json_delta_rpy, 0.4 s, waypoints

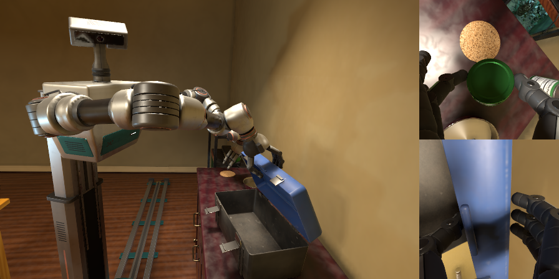R 697 31 309, 50 26 -83, 73 39 56, 56, tips 0 -37 145, 23 36 146, 0 36 146, -23 36 147. L 515 585 130, -21 43 -88, 54 80 26, 58, tips 0 40 144, 23 -79 145, 0 -35 147, -23 -89 140. Base. Camera 669 -831 641, -21 94 -27, 97 23 4

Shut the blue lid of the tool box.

{"right": {"position": {"x": -56.2, "y": -30.3, "z": -25.8}, "rotation": {"roll": 4.6, "pitch": -9.1, "yaw": -0.5}, "grip": 0.44, "thumb": {"thumb_x": 0.0, "thumb_y": -0.4, "thumb_z": 0.0}, "index": {"index_x": 0.0, "index_y": -0.4, "index_z": 0.0}, "middle": {"middle_x": 0.0, "middle_y": -0.4, "middle_z": -0.1}, "ring": {"ring_x": 0.0, "ring_y": 1.1, "ring_z": 0.0}}, "left": {"position": {"x": -25.3, "y": 19.1, "z": -24.0}, "rotation": {"roll": 1.4, "pitch": 13.7, "yaw": -9.9}, "grip": 0.34, "thumb": {"thumb_x": 0.0, "thumb_y": -24.2, "thumb_z": -5.5}, "index": {"index_x": 0.0, "index_y": 0.3, "index_z": 0.1}, "middle": {"middle_x": 0.0, "middle_y": 35.2, "middle_z": -11.6}, "ring": {"ring_x": 0.0, "ring_y": 0.1, "ring_z": 0.2}}}
